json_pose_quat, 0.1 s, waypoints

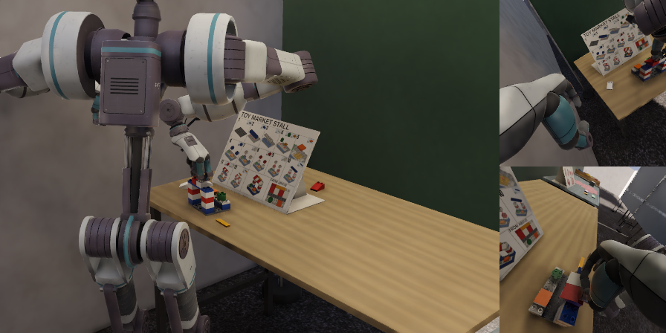R 376 -63 109, 10 -7 -99, -75 -67 -2, 0, tips 24 50 131, 30 63 134, 9 55 80. L 560 315 240, -11 -6 -99, -68 73 3, 23, tips 24 -28 133, 25 -88 135, 8 -55 93. Base. Camera -1552 -538 826, 94 15 -32, 16 -99 0
{"right": {"position": [0.376, -0.063, 0.109], "rotation": [0.014, 0.911, -0.409, 0.060], "gripper": 0.000, "thumb": [0.024, 0.050, 0.131], "index": [0.030, 0.063, 0.134], "middle": [0.009, 0.055, 0.080]}, "left": {"position": [0.560, 0.315, 0.240], "rotation": [0.063, 0.365, -0.929, 0.007], "gripper": 0.023, "thumb": [0.024, -0.028, 0.133], "index": [0.025, -0.088, 0.135], "middle": [0.008, -0.055, 0.093]}, "base": [0.000, 0.000, 0.000]}

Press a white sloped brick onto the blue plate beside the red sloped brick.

{"right": {"position": [0.378, -0.063, 0.123], "rotation": [0.010, 0.910, -0.409, 0.063], "thumb": [0.025, 0.042, 0.132], "index": [0.028, 0.072, 0.134], "middle": [0.009, 0.055, 0.087]}, "left": {"position": [0.560, 0.314, 0.241], "rotation": [0.059, 0.369, -0.928, 0.008], "middle": [0.008, -0.055, 0.092]}}
